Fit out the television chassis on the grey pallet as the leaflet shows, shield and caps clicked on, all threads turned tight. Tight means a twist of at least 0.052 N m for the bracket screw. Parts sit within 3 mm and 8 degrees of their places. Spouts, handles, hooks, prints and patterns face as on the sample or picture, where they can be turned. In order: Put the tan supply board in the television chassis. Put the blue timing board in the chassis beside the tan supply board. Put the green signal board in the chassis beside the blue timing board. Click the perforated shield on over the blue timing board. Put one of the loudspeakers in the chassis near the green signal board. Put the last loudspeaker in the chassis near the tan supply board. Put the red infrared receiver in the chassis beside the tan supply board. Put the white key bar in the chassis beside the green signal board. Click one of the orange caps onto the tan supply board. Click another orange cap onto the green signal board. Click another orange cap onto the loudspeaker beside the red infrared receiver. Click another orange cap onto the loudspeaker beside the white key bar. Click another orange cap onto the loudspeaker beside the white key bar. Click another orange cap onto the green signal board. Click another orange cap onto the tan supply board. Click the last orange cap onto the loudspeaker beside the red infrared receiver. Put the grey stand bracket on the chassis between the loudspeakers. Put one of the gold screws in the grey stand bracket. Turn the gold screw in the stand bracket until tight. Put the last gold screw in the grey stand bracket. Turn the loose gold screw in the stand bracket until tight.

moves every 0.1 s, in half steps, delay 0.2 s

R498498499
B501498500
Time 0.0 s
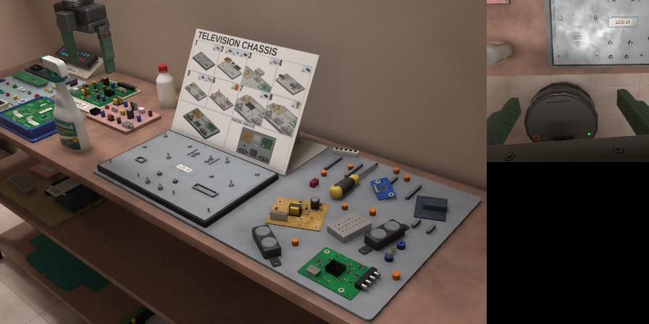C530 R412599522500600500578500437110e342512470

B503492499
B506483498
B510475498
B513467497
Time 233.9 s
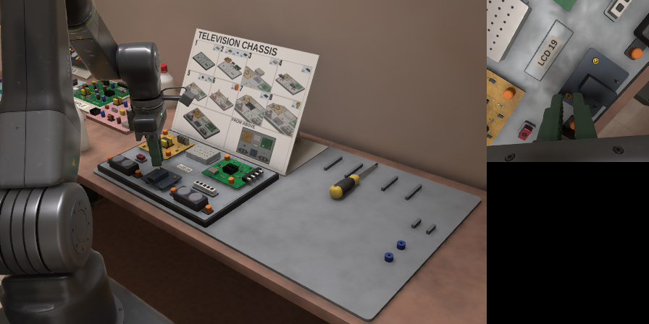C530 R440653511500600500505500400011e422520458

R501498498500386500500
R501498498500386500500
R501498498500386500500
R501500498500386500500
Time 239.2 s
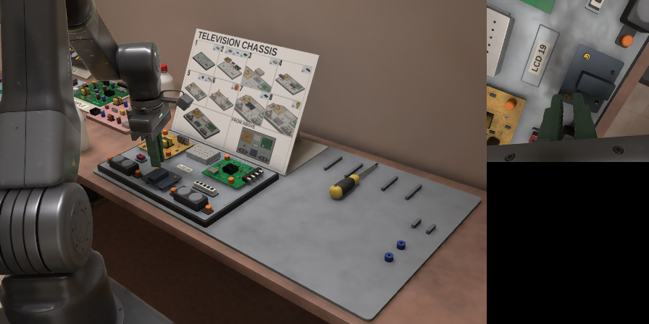C530 R440653511500600500485500401011e422520458

R501500498500384500500
R501500498500384500500
R501498498500384500500
R501498498500384500500
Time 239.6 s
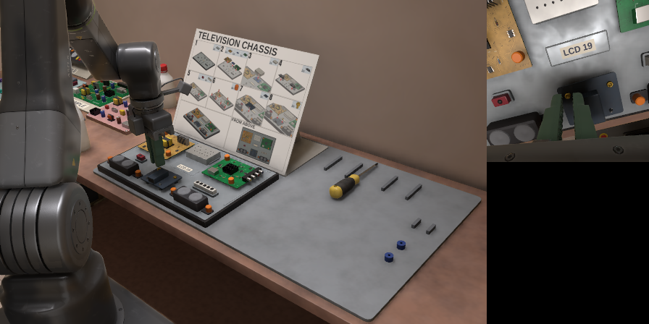C530 R440653511500600500567500426011e422520458

R501500498500384500500
R501508498500384500500
R499514497500384500500
R499516496500386500500
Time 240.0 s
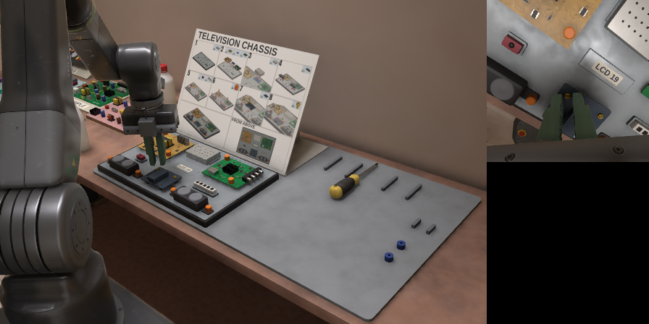C530 R440653511500600500600500505011e422521458

R501512496500394500500
R501506498500434500500
R500500500500476500500
hold
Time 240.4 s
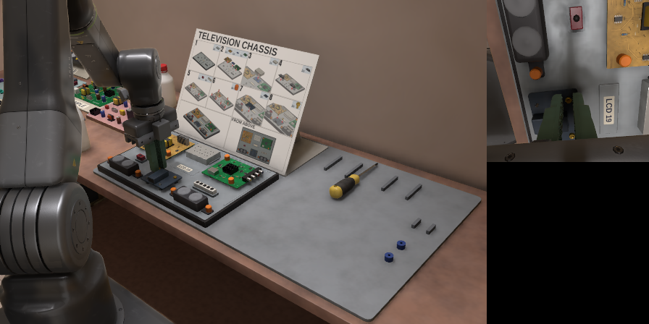C530 R440656510500600500562500579011e423522460

hold
hold
R501500498500500500489
hold
hold
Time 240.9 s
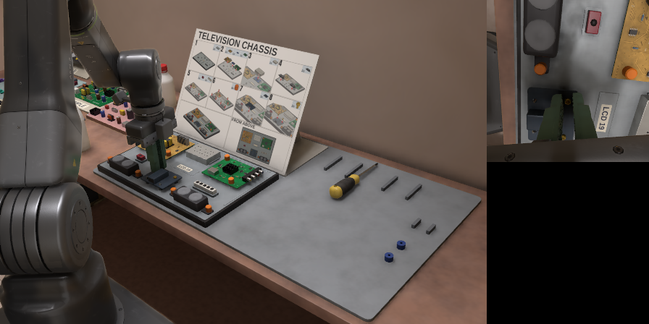C530 R440657511500600500553500585011e422522460

hold
R501498498502510501500
R501498498502550501500
R501498498500592500500
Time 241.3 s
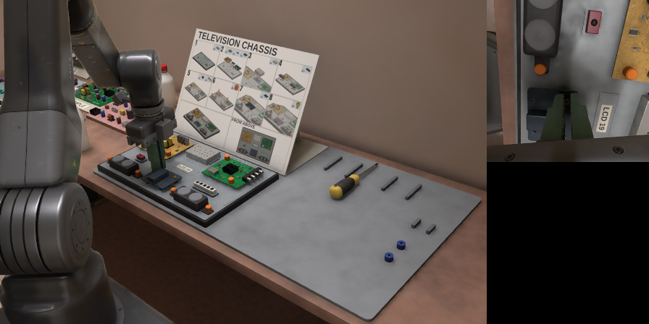C530 R440657511500600499553500585006e422523461

R501498498500612500500
R501498498500614500500
R501498498500614500500
R501498498500616500500
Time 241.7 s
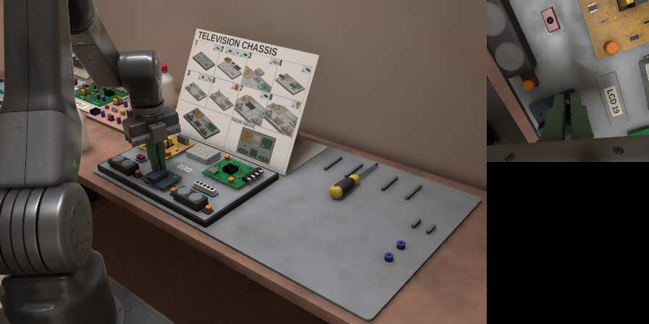C530 R440657511500600500591500541006e423522461

R501498498500616500500
R501498498500616500500
R501498498500616500500
R501498498500616500500
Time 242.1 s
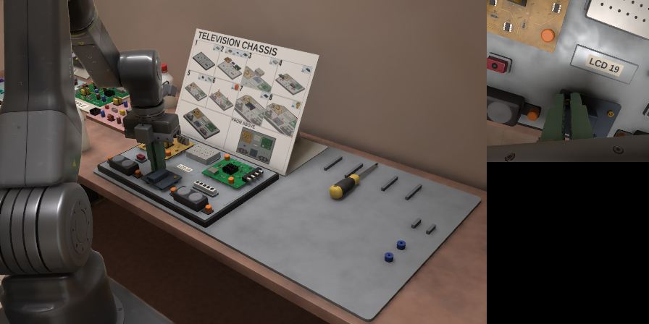C530 R440657511500600500590500456006e423523461

R501498498501616498500
R501498498501616498500
R501498498500616500500
R501498498500616500500
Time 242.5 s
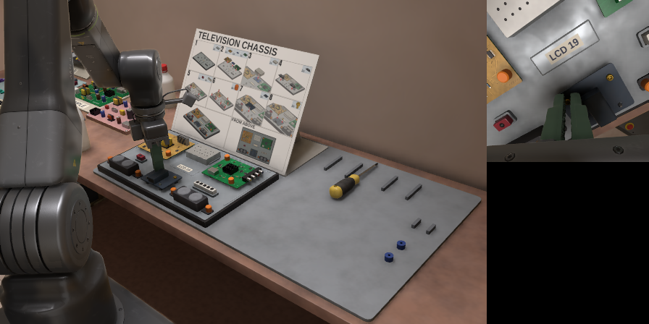C530 R440657511500600500523500403006e423523461

R501498498502616501500
R501498498502616501500
R501498498500616500500
R501498498500606500510
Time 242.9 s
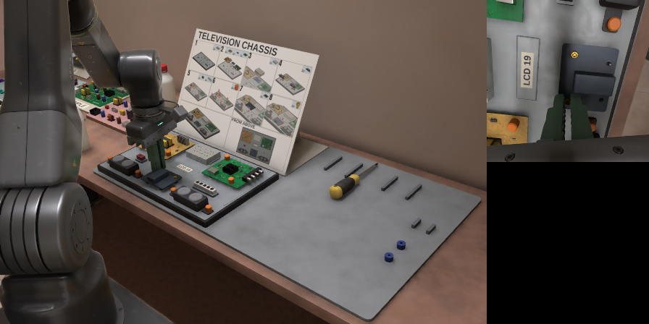C530 R440657511500600500439500421006e423523461

R501498498500566500505
hold
R501498498500504500500
R501494498500492500500
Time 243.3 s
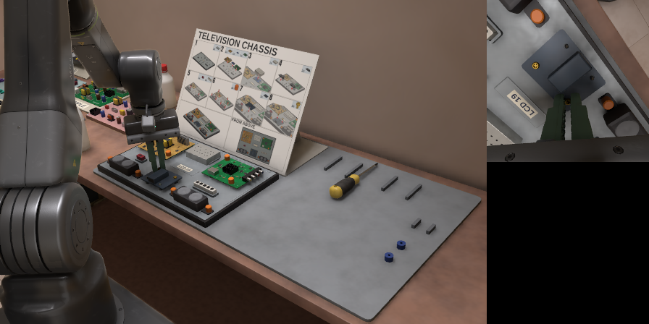C530 R440657511500600500402500481006e423522461

R501482498500450500500
R501472498500406500500
R501480496500388500500
R501492496500386500500
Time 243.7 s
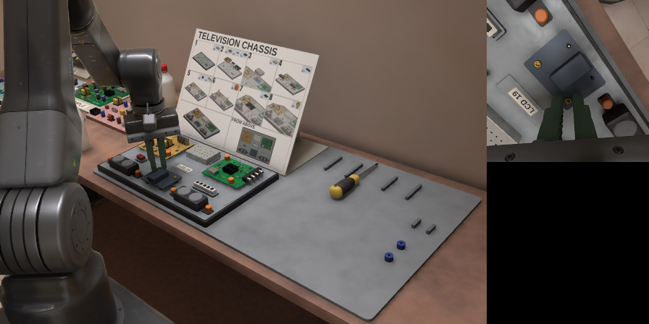C530 R440655511500600500406500467011e423522460

R501498498500384500500
R499500497500384500500
R499500497500384500500
R501498498500384500500
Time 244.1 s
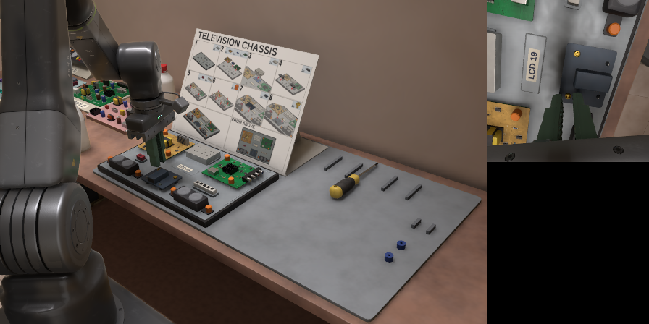C530 R441653511500600500464500407011e423520458

R501498498500384500500
R501498498499386502500
R501498498499386502500
R501498498502384501500
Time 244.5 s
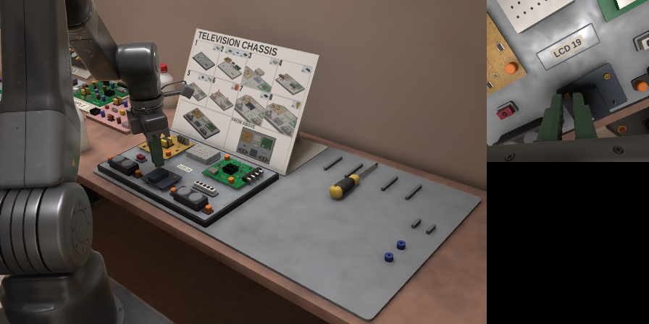C530 R440653511500600500550500413011e422520458

R501500498502384501500
R501500498500384500500
R501508498500384500500
R499516497500384500500
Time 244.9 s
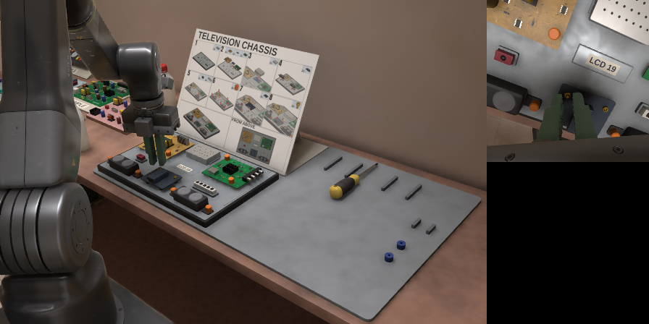C530 R440653511500600500599500483011e423520458

R501516498500384500500
R501512498500392500500
R501506498500434500500
hold
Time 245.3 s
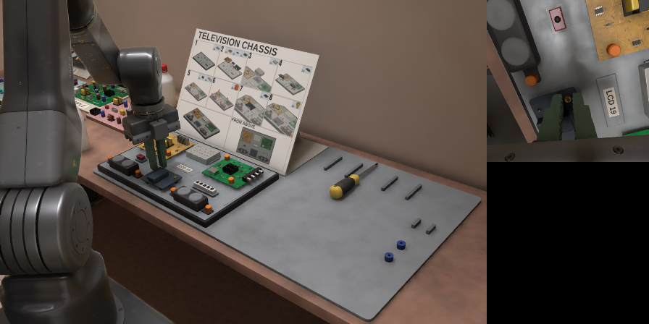C530 R440656511500600499575501566011e423522460

hold
R501498498502500501500
hold
hold
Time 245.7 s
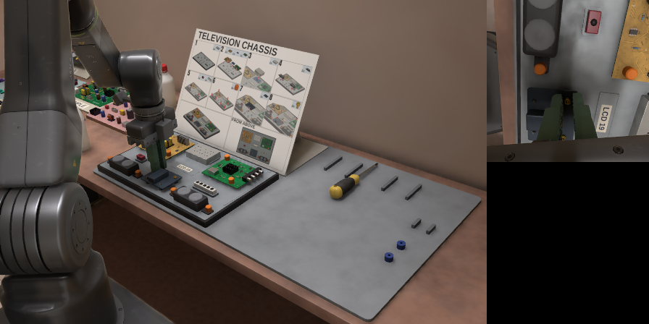C530 R440657511500600499553501585011e423523461

R501498498501500498489
hold
R499498497500500500500
hold
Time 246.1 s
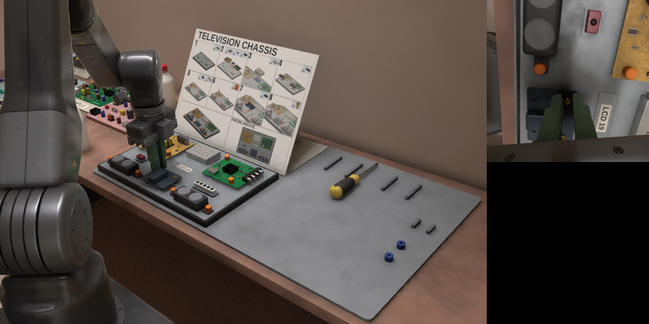C530 R441657511500600500553500585011e423522461

hold
hold
R501498498500508500500
R501498498500550500500
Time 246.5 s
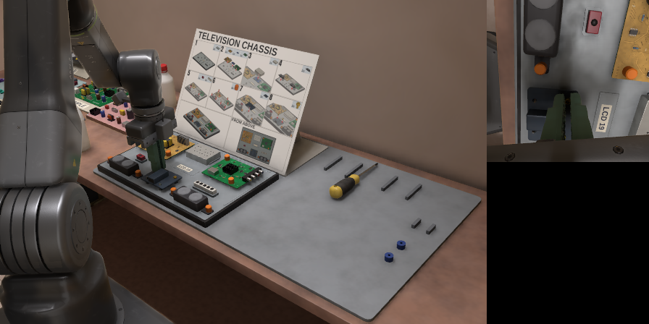C530 R440657511500600500553500585006e422522460

R501498498500594500500
R501498498500612500500
R501498498500614500500
R501498498502616501500
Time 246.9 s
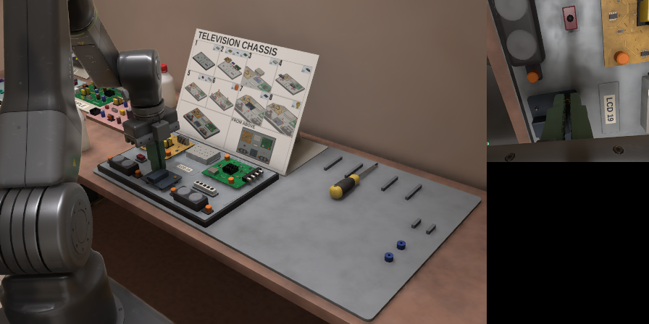C530 R440657511500600500573500568005e422522461

R501498498502616501500
R501498498500616500500
R501498498500616500500
R501498498500616500500
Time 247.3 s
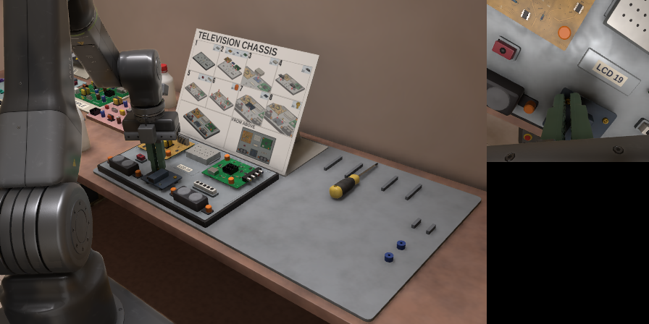C530 R440657511500600500597500476005e423522460

R501498498500616500500
R501498498500616500500
R501498498500616500500
R501498498501616498500
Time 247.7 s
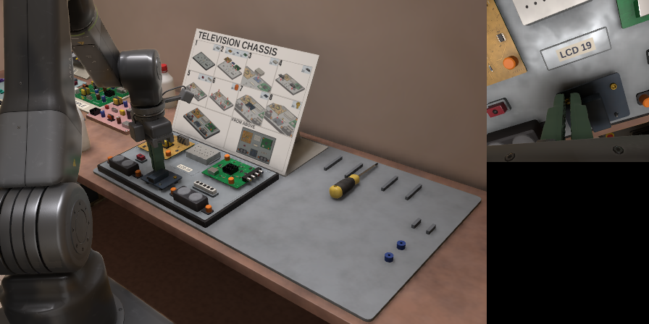C530 R440657511500600500543500410005e423522461

R501498498500616500500
R501498498500616500500
R501498498500616500500
R501498498500616500500
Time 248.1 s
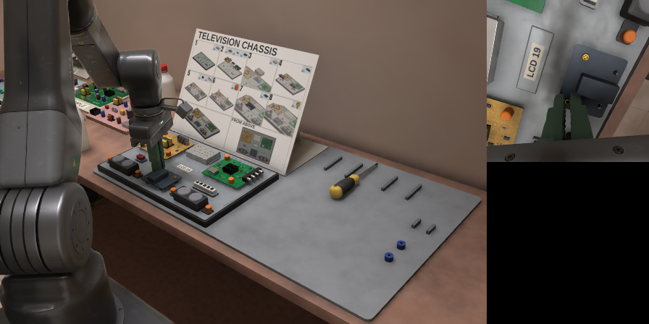C530 R440657511500600500458500409005e423522461

R501498498500608500510
R501498498501566498506
R501498498501522498500
R501498498500504500500
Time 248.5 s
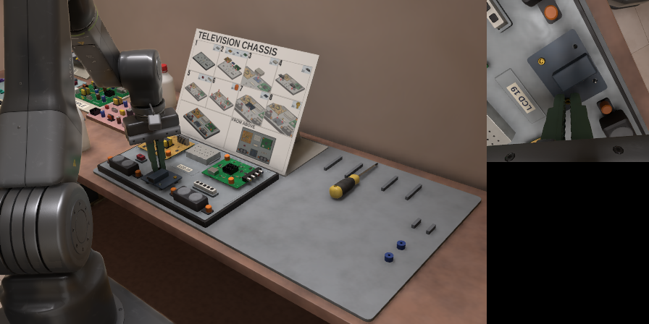C530 R440657511500600500404500473005e423522461

R501498496500492500500
R501484498500450500500
R501472498500406500500
R501478498500388500500
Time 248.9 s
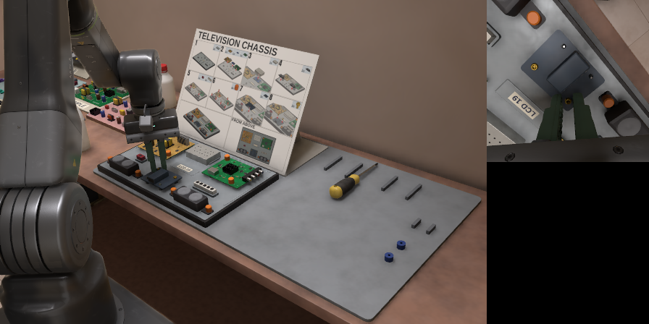C530 R440657511500600500402500481011e423522460

R501492498500386500500
R501498498500384500500
R501498498500384500500
R499498497500384500500
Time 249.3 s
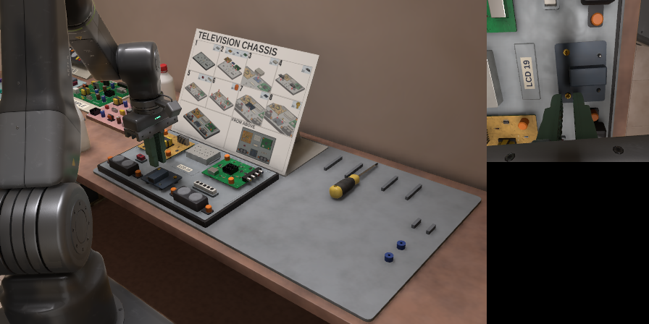C530 R440653511500600500444500417011e422520458

R499498497499384502500
R501498498499384502500
R501500498500386500500
R501500496500386500500
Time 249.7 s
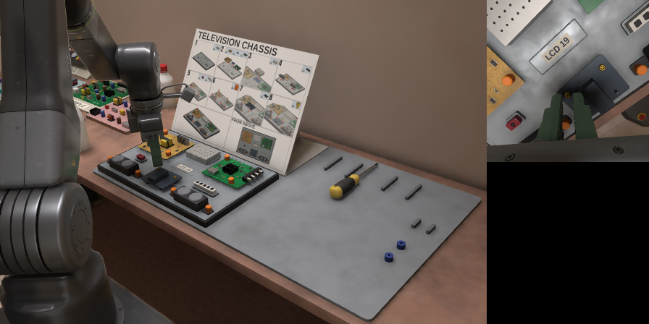C530 R440653511500600500529500404011e422520458

R501498496500384500500
R501498498500384500500
R499500497500384500500
R499508497500384500500
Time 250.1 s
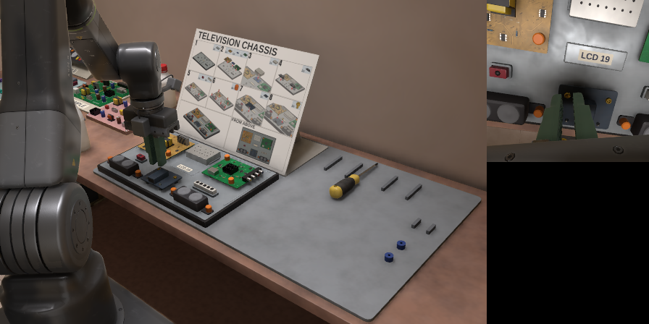C530 R441653511500600500592500461011e423520458

R501516498500384500500
R501518498500384500500
R501512498500392500500
R501506498502434501500
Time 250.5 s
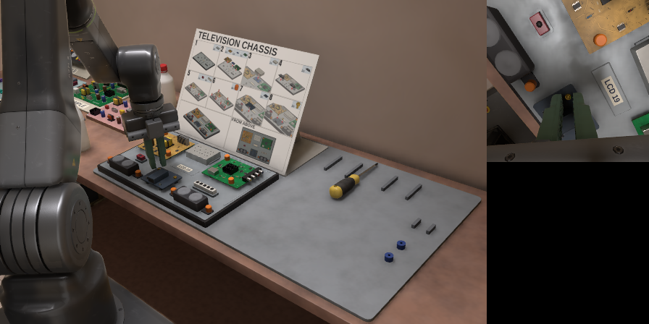C530 R440655511500600500588500547011e422521459

R501500498502478501500
R501498498
hold
hold
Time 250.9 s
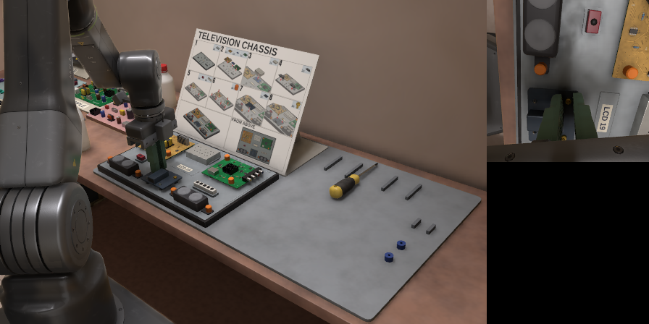C530 R440657511500600500553500585011e423522460

hold
R501500498500500500488
hold
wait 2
R501498498500508500500
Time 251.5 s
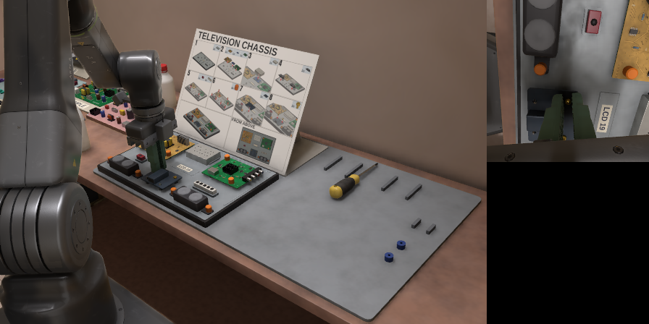C530 R440657511500600500553500585009e423522461

R501500498500548500500
R501504498500592500500
R501504498500612500500
R501504498500616500500
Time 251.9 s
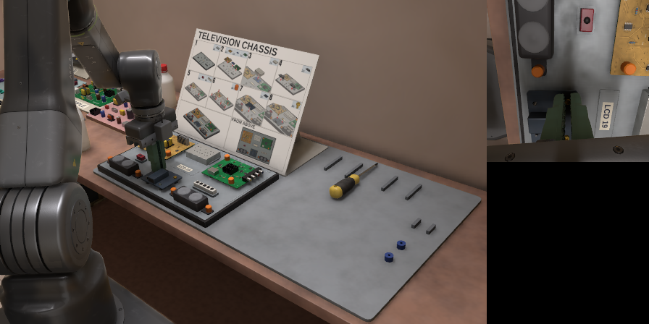C530 R440657511500600500566500575006e423523461

R501504498500616500500
R501504498500616500500
R501504498500616500500
R501504498500616500500
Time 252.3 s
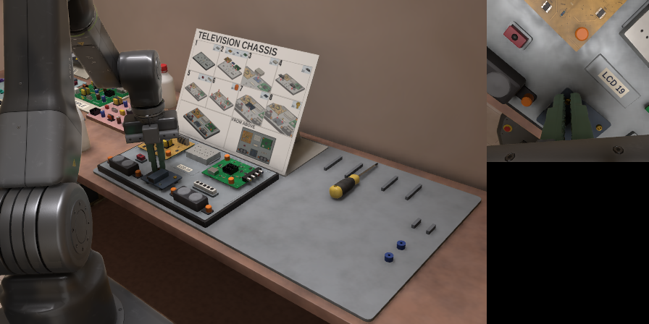C530 R440657511500600500600500498006e423523461

R501504498500618500500
R501504498502616501500
R501504498502616501500
R501504498500616500500
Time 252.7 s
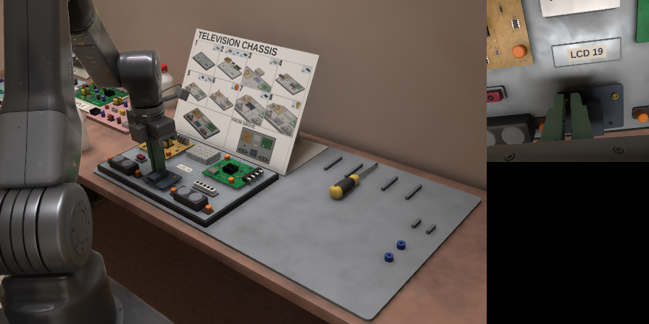C530 R440657511500600499562500422006e423523461

R501504498500616500500
R501504498500618500500
R501504498500616500500
R501502498500616500500
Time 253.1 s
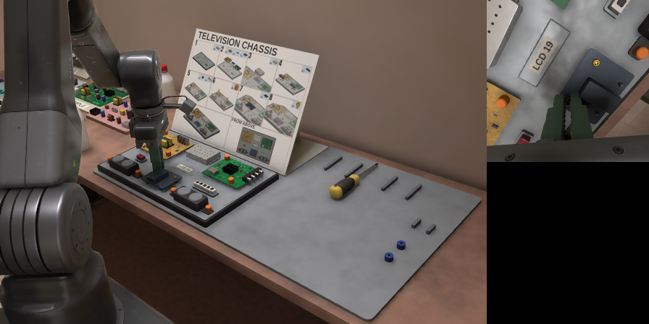C530 R440657511500600500479500402006e423523461

R501502498501616498500
R501502498501608498510
R501502498500566500505
R501502498500524500500
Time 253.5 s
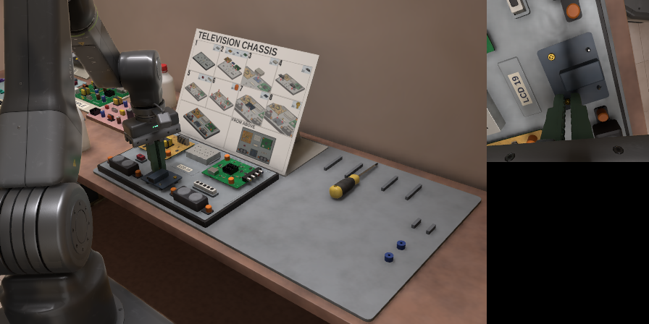C530 R440657511500600500411500454006e423523461

hold
hold
hold
R501498498500490500500
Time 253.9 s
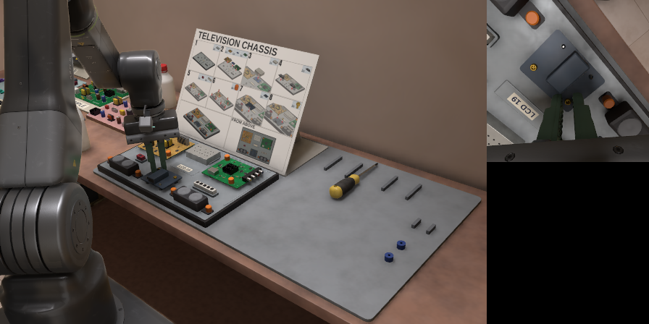C530 R440657511500600500401500483011e423523461

R501484498500450500500
R501468498500406500500
R501474498502388501500
R501490498500386500500
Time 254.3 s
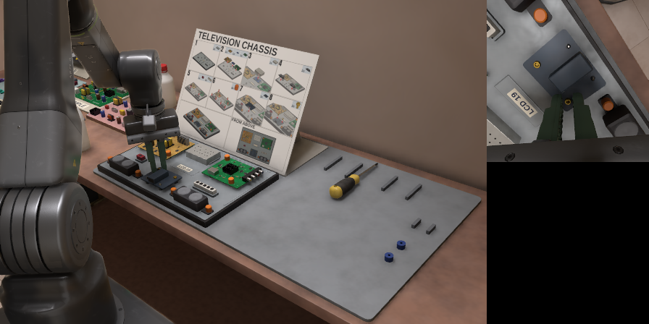C530 R440656511500600500406500467011e423522460

R501498498500384500500
R499498497500384500500
R501498496500384500500
R501500498500384500500
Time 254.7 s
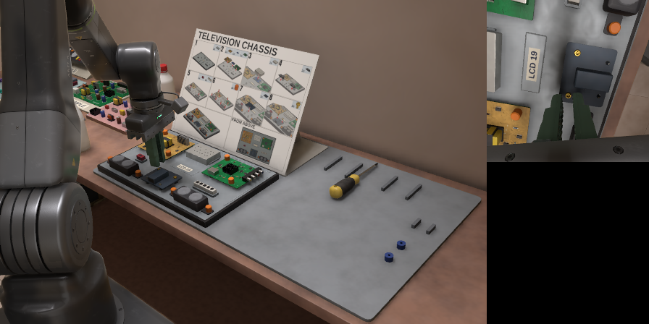C530 R440653511500600500464500407011e422520458

R501500498500384500500
R501498498500384500500
R501498498500386500500
R501498498500386500500
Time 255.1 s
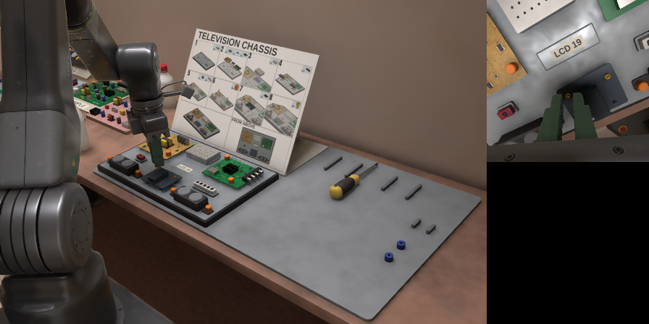C530 R440653511500600500550500413011e422520458

R499498497500384500500
R499500497500384500500
R501508498500384500500
R501516498500384500500
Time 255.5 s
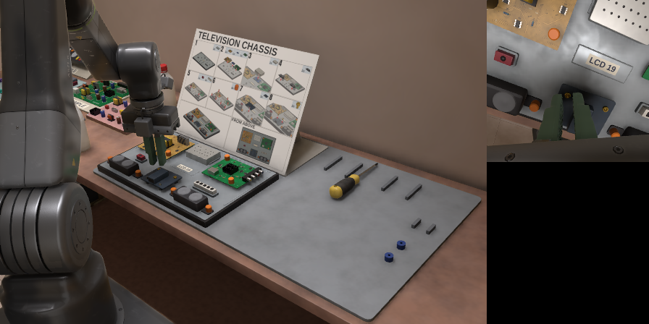C530 R440653511500600500596500472011e422520458

R501518498500384500500
R501514498500392500500
R501506498500434500500
R501500498500478500500
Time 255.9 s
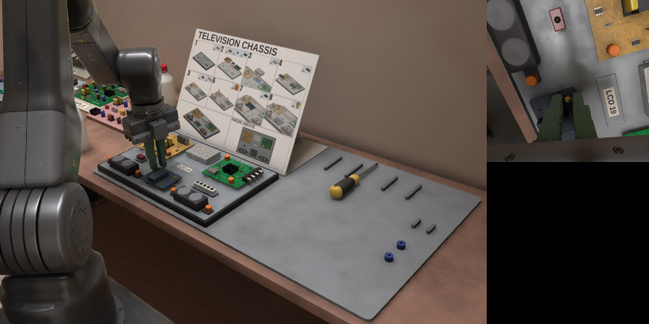C530 R440656511500600500575500566011e423522460

hold
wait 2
R501500498500500500489
hold
hold
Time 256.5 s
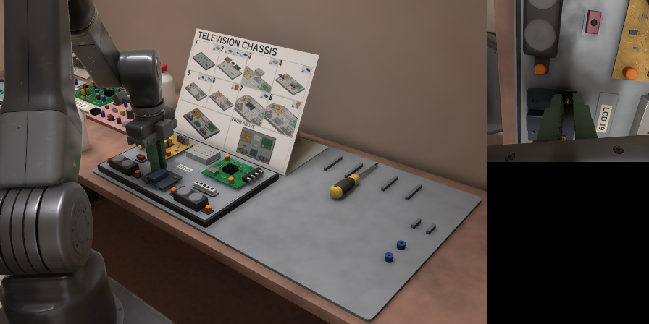C530 R440657511500600500553500585011e423523461

hold
hold
hold
R501498498502508501500
